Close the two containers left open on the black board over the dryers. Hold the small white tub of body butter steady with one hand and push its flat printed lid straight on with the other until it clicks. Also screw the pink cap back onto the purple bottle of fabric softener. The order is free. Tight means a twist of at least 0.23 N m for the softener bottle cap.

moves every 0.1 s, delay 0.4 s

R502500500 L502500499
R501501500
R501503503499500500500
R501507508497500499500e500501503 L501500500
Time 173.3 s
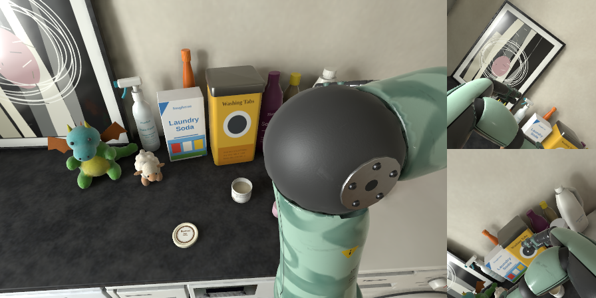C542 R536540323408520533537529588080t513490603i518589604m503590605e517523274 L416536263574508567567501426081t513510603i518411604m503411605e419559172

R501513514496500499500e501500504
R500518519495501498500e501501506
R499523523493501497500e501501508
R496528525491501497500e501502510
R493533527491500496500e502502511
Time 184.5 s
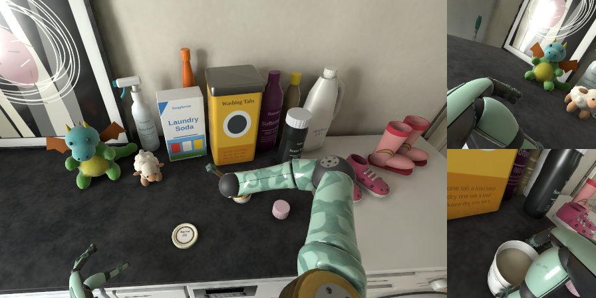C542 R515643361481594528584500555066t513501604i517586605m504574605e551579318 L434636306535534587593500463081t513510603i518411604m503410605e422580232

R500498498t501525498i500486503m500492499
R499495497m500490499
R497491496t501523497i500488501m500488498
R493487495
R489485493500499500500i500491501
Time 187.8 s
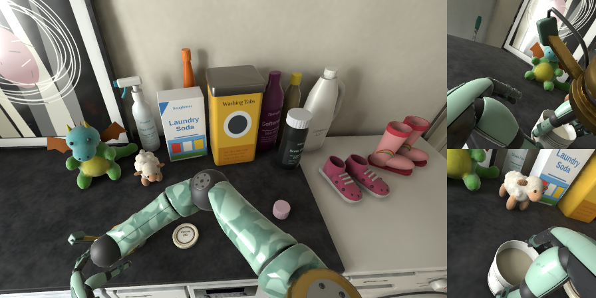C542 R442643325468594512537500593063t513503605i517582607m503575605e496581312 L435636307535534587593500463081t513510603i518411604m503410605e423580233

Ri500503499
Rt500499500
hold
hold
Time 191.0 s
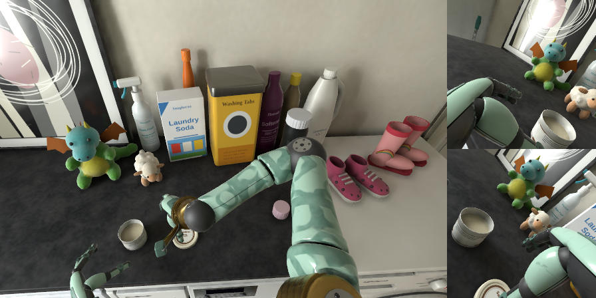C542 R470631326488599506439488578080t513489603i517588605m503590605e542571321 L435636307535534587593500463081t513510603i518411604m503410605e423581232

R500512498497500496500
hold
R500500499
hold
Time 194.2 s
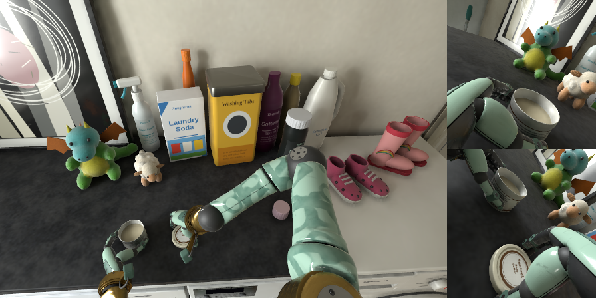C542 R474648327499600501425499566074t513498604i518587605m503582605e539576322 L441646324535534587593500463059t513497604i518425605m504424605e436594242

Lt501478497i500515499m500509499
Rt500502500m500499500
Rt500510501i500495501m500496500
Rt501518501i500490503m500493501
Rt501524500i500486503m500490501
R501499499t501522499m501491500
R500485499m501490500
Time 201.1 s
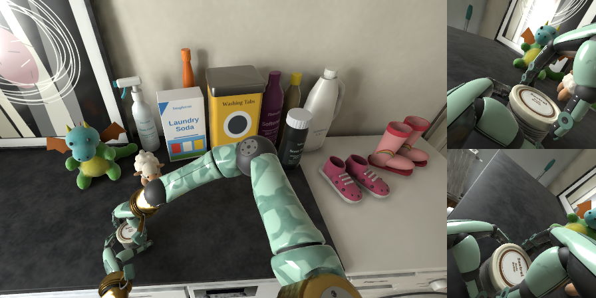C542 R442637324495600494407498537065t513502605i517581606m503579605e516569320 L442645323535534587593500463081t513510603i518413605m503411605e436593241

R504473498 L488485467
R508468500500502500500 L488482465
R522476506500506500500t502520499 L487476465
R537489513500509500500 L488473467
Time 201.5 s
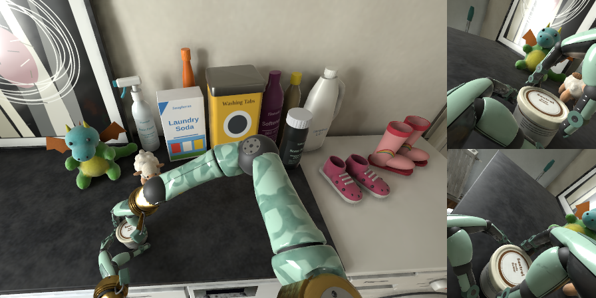C542 R442633324495600494407498537065t512503605i518582607m503580605e517567319 L439643317535535587593500463081t513510603i518412604m503411605e431589238

R546497518500510500500 L494481479
R549500520500511499500
R550502521500512499500 L500499499
R549502520500512499500
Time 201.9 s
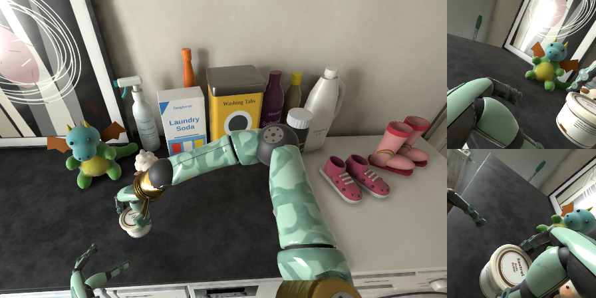C542 R450623327494600494410497543065t512503605i518582607m504580605e525563320 L434635305535534587593500463081t513510603i518412604m503411605e424581233

R548502519500512499500
R548501519500512499500
R549501519501512499500
R550502519501512499500
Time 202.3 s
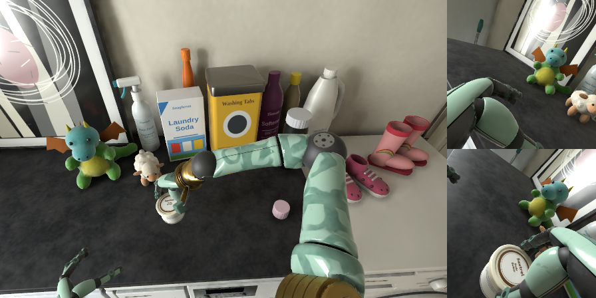C542 R473623337493600495419497559065t512503605i518582607m504580605e549568318 L433631302535534587593500463081t513510603i518412604m503411605e420576228

R550502520500512499500e524526480
R548502520500512499500e518520481
R543504518500511498500t502521499i498490501m500491500
R536508517500509498500
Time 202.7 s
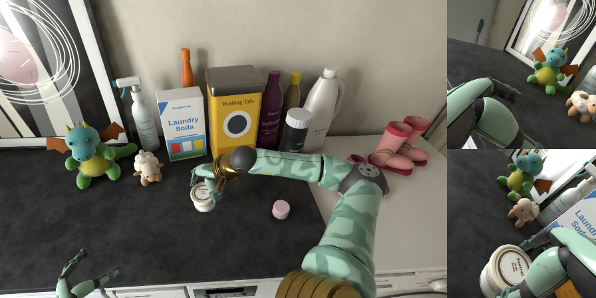C542 R494624347492600496431497573065t512503605i518582607m504580605e565582309 L432631302535534587593500463081t513510603i518412604m503411605e420576228

R525516515501506499500
R514522513501503499500
R508521509
R505517506
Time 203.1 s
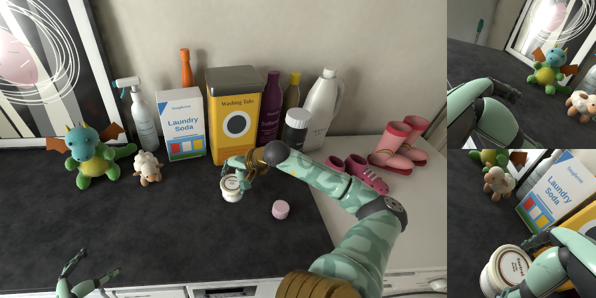C542 R512626355492600497443498582065t513503605i517581606m503580605e571590302 L432632302535534587593500463081t513510603i518412604m503411605e419576228

R502511502
R501506498
hold
hold
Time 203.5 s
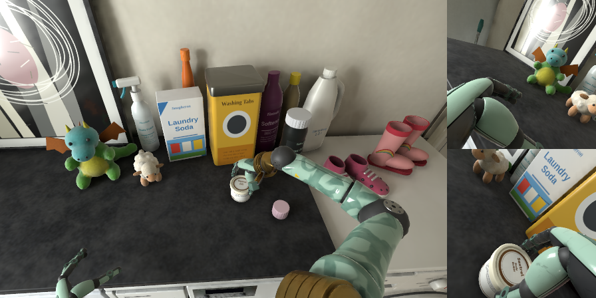C542 R516636360492600497445498584065t514503605i517581606m503580605e571590302 L432632302535534587593500463081t513510603i518412604m503411605e419576228

hold
Rt499520499i500490502
R500500499
hold
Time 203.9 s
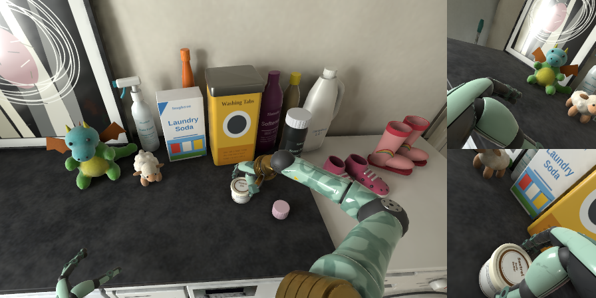C542 R516637361492600498445498584065t514503605i517582606m503580605e571590302 L432632302535534587593500463081t513510603i518412604m503411605e419576229

L500500499
L500501500
hold
hold
hold
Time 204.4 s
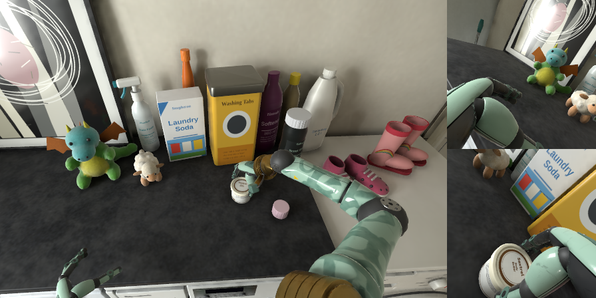C542 R516637361492600498445498584065t513503605i518582606m503580605e570590303 L432632302535534587593500463081t513510603i518412604m503411605e419576229

R500501498t500510500i500495501m501496500
Rt501500500i500499500m500499500
Rt500499500i500501500m500501500
Rt500498500i500502499m500503500
Rt500497500i500501500m500504500
Rt500491499i500502499m500508500
Rt500490499i500503499m500507500
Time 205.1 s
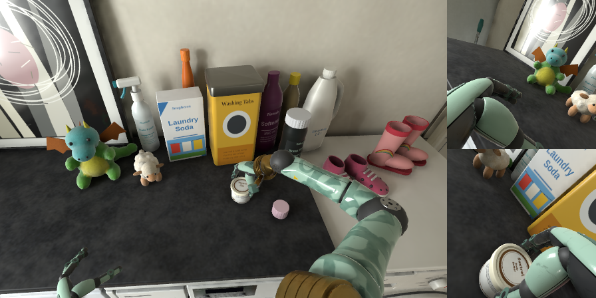C542 R516637361492600498445498584068t513501605i518583606m503580605e570589303 L432632302535534587593500463081t513510603i518412604m503411605e419576229

Ri500503499
Ri500505498
Rm501501500
hold
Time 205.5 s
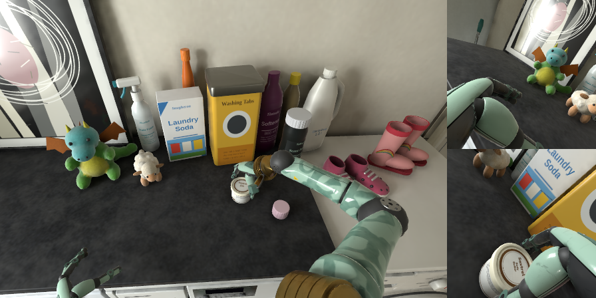C542 R516638361493600498445498584079t513494604i518584606m503587605e571590302 L432632302535534587593500463081t513510603i518412604m503411605e419576229

hold
hold
Rt499500500
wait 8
R500499497
hold
hold
hold
R500497498 L500498498
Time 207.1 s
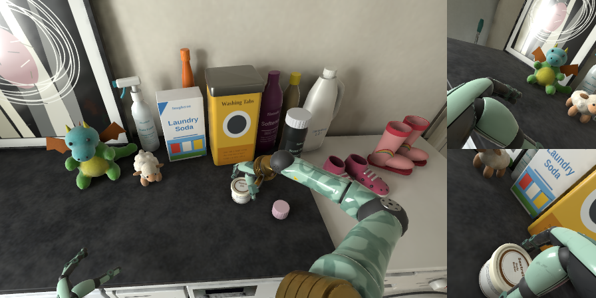C542 R516638361493600498445498584080t513489603i518586605m504590605e571590302 L432632302535534587593500463081t513510603i518412604m503411605e419576229

R500492498e498492503 L500493498e502492503
R500485498e498484503 L500486498e502485503
R500479498e498480502 L500479498e501480501
R500474498e498477502 L500474498e501476500
R501475497e499475502 L500475498e501477501
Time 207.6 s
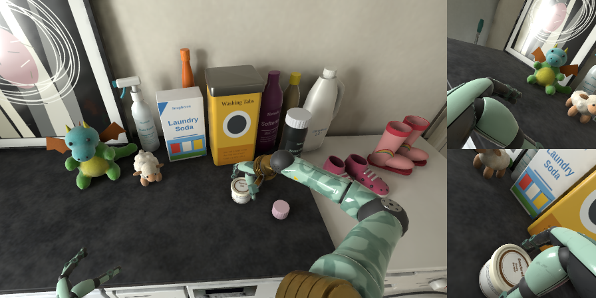C542 R516637361493600498445498584080t513489603i518586605m504590605e571590302 L432631302535534587593500463081t513510603i518412604m503411605e419576228

R501479497e499477503 L500479498e501480502
R500482498e498481503 L500483499e501484502
R500482499e498481503 L500483499e501484502
R500483499e498480503 L500483498e501484502
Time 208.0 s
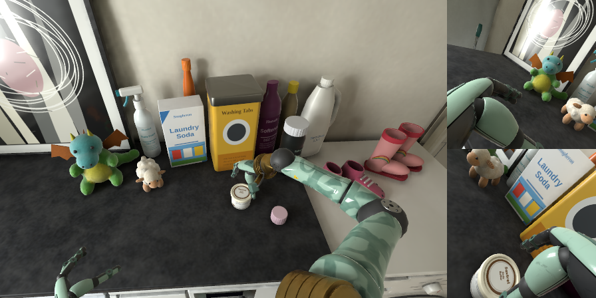C542 R516636361493600498445498584080t513489603i518586605m504590605e571591302 L432630302535534587593500463081t513510603i518412604m503411605e419576228

R500482498e498480502 L500482498e501483501
R500478497e498478502 L500479498e501481501
R501478497e499476502 L501479498e501480502
R501482497e498477503 L501483498e502484503
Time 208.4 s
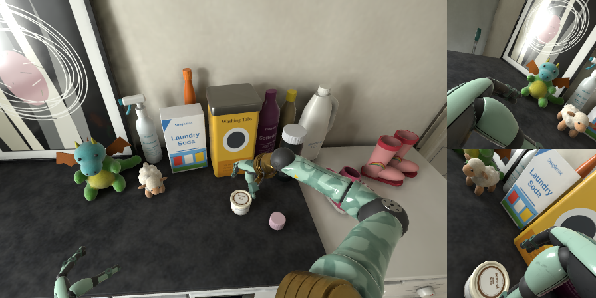C542 R516636361493600498445498584080t513489603i518586605m504590605e571591302 L432630302535534587593500463081t513510603i518412604m503411605e420575229

R500489498e498481503 L500490498e502490503
hold
hold
L500499499
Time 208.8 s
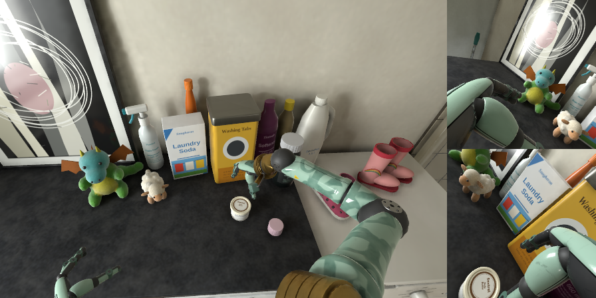C542 R516636361493600498445498584080t513489603i518586605m504590605e571590302 L432631302535534587593500463081t513510603i518412604m503411605e420575229

hold
hold
hold
R501498497499503502500
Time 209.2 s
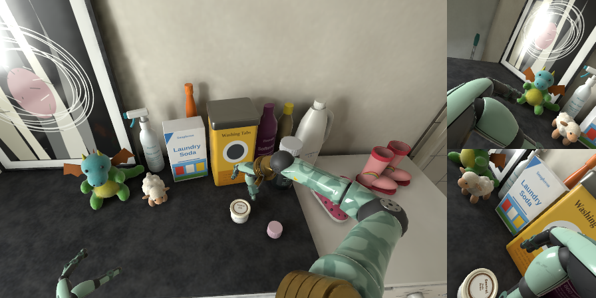C542 R516638361493600498445498584080t513489603i518586605m504590605e571590302 L432632302535534587593500463081t513510603i518412604m503411605e420576229

R502495496497507506500e502498498
R505492496496513510500e505497495
R508488497494519514500e508497491
R512483498493524518500e510497488
R517477499493527520500e512494485
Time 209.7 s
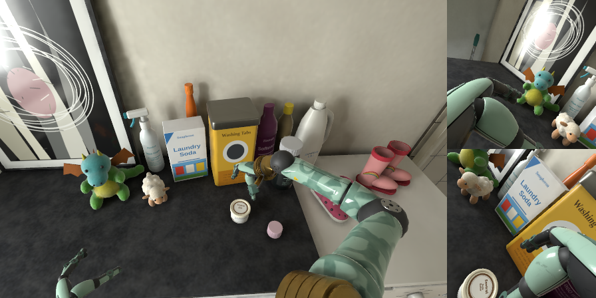C542 R516637360490599497448498586080t513489603i518586605m504590605e571590301 L432632302535534587593500463081t513510603i518412604m503411605e420576229

R522470500493530521500e512490484
R526464502495531522500e513485481
R528459502497531522500e513481479
R527455501498529520500e510478482
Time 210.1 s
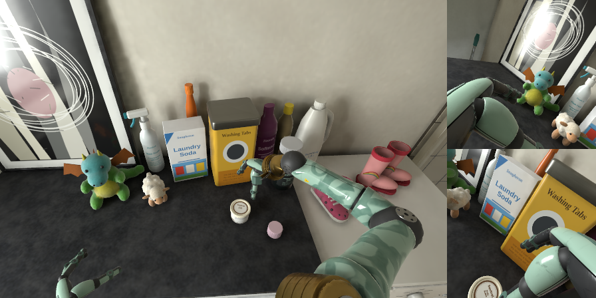C542 R519632360469595494473497596080t513489603i518586605m504590605e575590297 L432632302535534587593500463081t513510603i518412604m503411605e420576229

R523453500500525518500e507476483 Le502500502
R517454499502521516500e505473484
R512458497502517514500e502475488
R507464496502513511500e500482492
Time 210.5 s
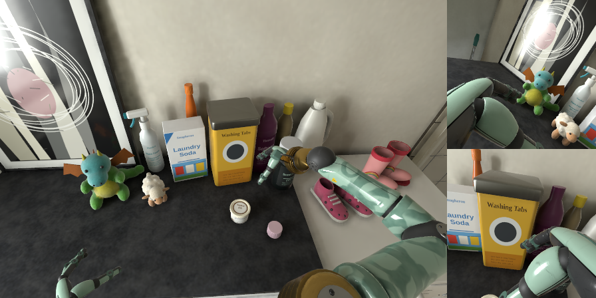C542 R530614362438577512524505597080t513489603i518586605m504590605e582581285 L432632302535534587593500463081t513510603i518412604m503411605e419576229

R503472496503509508500e499486495
R501483497502505505500e499489497
R500492498501502503500e499494500
hold
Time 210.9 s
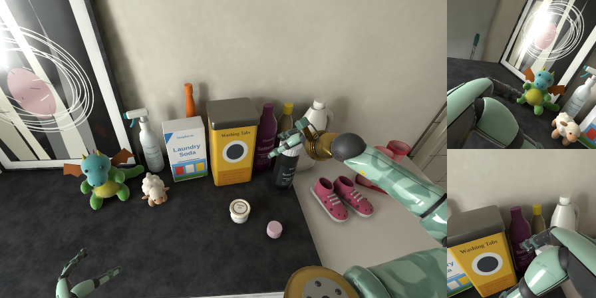C542 R537596363429563531548512587080t513489603i518586605m504590605e583573279 L432632302535534587593500463081t513510603i518412604m503411605e419576229

hold
R501500499t500501500i500501500m500499500 L501500498
R503502503503503501500t500509501i500493500m500491500 L503501499501503500500
R505505509505507502500t500512501i500490500m500488500 L506502501501508499500
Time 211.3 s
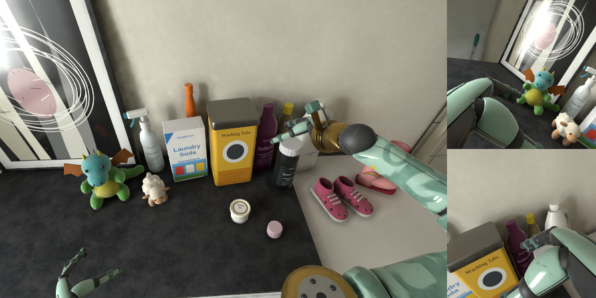C542 R537587363427556540555514582080t513489603i518586605m504590605e584568277 L432632302535534587593500463081t513510603i518412604m503411605e420576229

R508508516508510503500t500507501i500491500m500488500 L510504503502512498500
R510510521510513504500t500506500i500498499m500495500 L513505504502515498500
R511511523511514505500t500502500i500501500m499500500 L514506504502517499500
R511511524512514505500t500508500i500497500m500499500 L514506504503517499500
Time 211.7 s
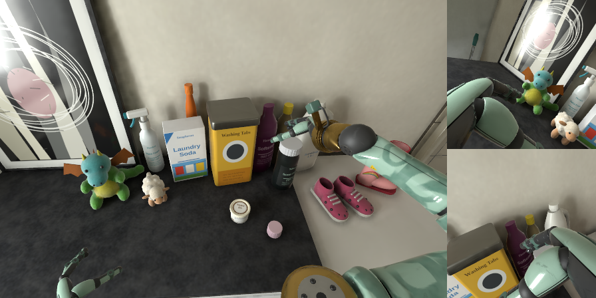C542 R538588364427554542557513581080t513492604i518584606m504587605e583568277 L432632302537534587592500461081t513510603i518412604m503411605e419576229

R511511523512514505500t500502500i500498500m500498500 L515506504503517498500
R510510523512515505500t500507500i500495500m500497500 L514506504502517498500
R510510523511515505500t500499500i500501500 L511504503502513499500
R510511524511515505500 L508503501501509499500
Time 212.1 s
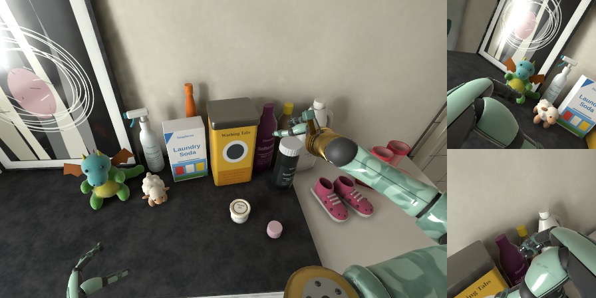C542 R542592374433543561570506571062t513502605i518576605m504577605e583576282 L438634305556531577581499442081t513510603i518411604m503411605e419579229

R509512526511514505500i500502500 L505502500
R506512527510512505500 L502500499500502500500
R501509523506508503500 L500499498
R496505517
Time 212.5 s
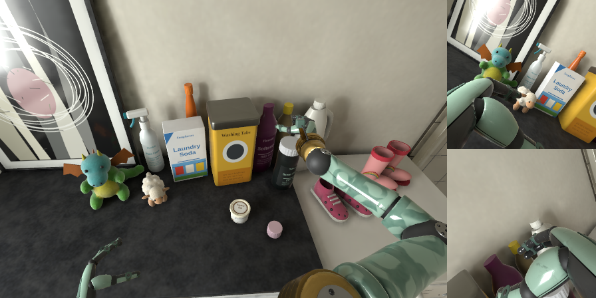C542 R547596385446526580583501556054t513507605i518573606m503575605e580586290 L445637306573527563565500424081t513510603i518411604m503411605e420584229

R496501507501501500500
R499499500
R501499497
hold
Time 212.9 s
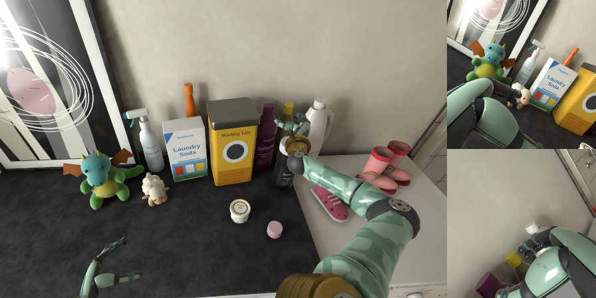C542 R550601398459511591591501541057t513504605i518575606m503575605e572587301 L446637307576526559562499421081t513510603i518411604m503411605e421585230

hold
hold
R497503504t500502500i500499500m500499500
R493506512499501500500t500507500i500496500m500498500
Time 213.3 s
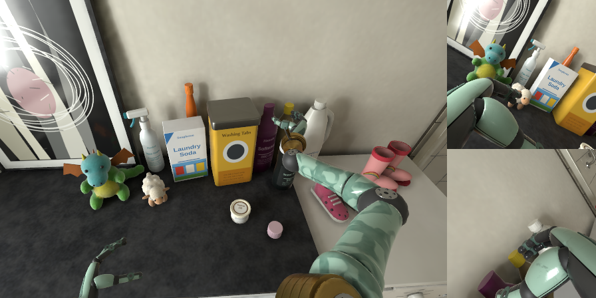C542 R549602400460510591591500540057t513504605i518575606m503575605e570585304 L446637306576526559562500421081t513510603i518411604m503411605e421585230

R490509520499502500500t500502500i500499500m500499500
R489510524500503499500t500498500
R489507523
R490504519500501500500t500498500
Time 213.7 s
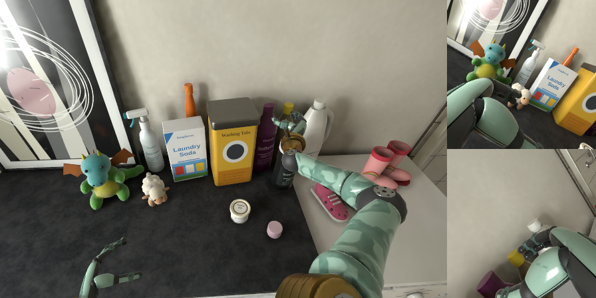C542 R548603403460510591592500540056t513505605i518574606m503574605e566583308 L446637307576526559562500421081t513510603i518411604m503411605e421585230

R492502515
R494501513
R495500510 L502499497
R495499505
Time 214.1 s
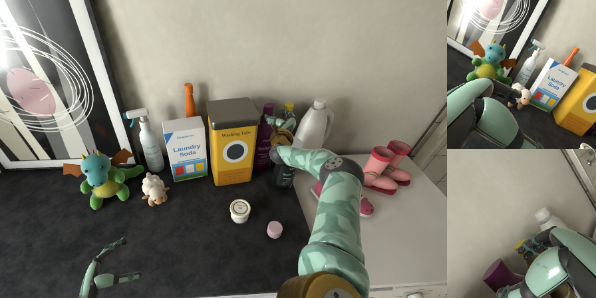C542 R544607413462511592593499538055t513506605i518573606m503573605e552578317 L446637306576526559562499421081t513510603i518411604m503411605e421585229

R497499499
hold
hold
Rt500503500i500497500m500496500
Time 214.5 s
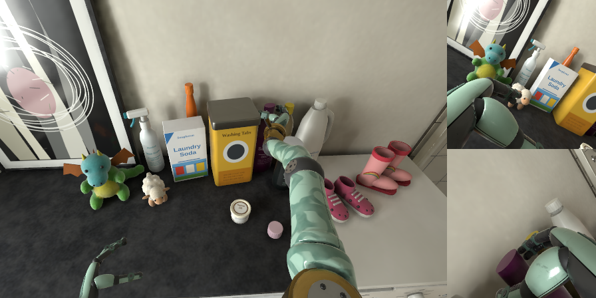C542 R541608421463511592593500538055t513505605i518573606m503573605e536586321 L446637306576526559562500421081t513510603i518411604m503411605e421585229

Rt500504500i500496500m500495500
Rt500504500i500496500m500495500
Rt500504500i500495500m500495500
Rt500504500i500495500m500495500
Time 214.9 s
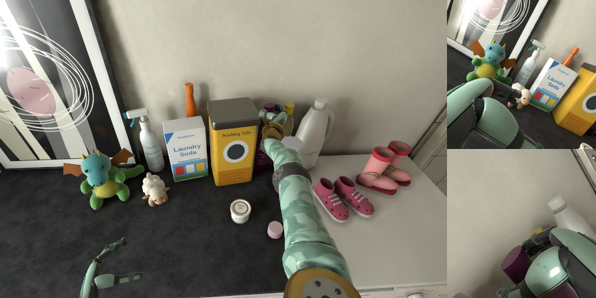C542 R540608422463511592593500537055t513505605i518573606m503573605e535587321 L446637306576526559562500421081t513510603i518411604m503411605e421585229

Rt500504500i500495500m500495500
Rt500504500i500495500m500495500
Rt500504500i500494500m500495500
Rt500504500i500494500m500495500
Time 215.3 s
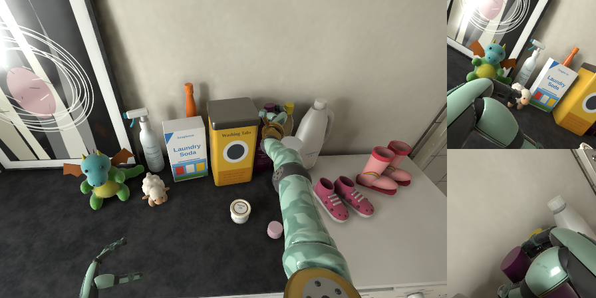C542 R540608422463511592593500537043t513511605i518567606m503566605e535587321 L446637306576526559562500421081t513510603i518411604m503411605e421585229

Rt500505500i500494500m500495500
Rt500505500i500494500m500495500
Rt500500499i500494500m500495500
Rt500505499i500496499m500498499
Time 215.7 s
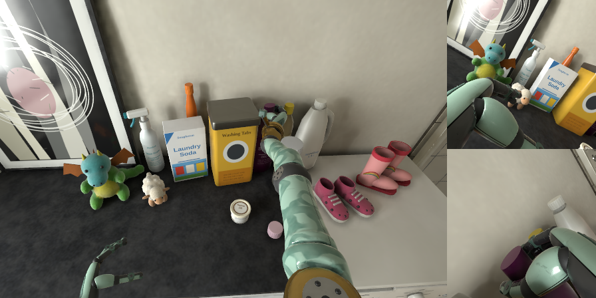C542 R540608422463511592593500537033t513515605i518561606m503560605e535587321 L446637306576526559562500421081t513510603i518411604m503411605e421585229

Rt501517496i500490497m500496498
Rt502528492i499484494m500493497
Rt503530489i499483493m500492496
R501497493i499482493m500491497
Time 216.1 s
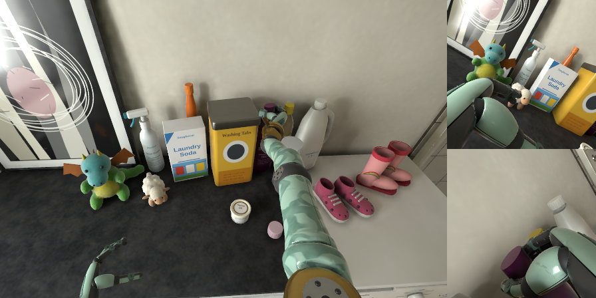C542 R540608422463511592593500537027t513516604i518556606m503556606e535587321 L446637306576526559562500421081t513510603i518411604m503411605e421585229

R502493493t503526491
R502488492t502521493i500482494
R502485492m501496498
R501483490501500500500
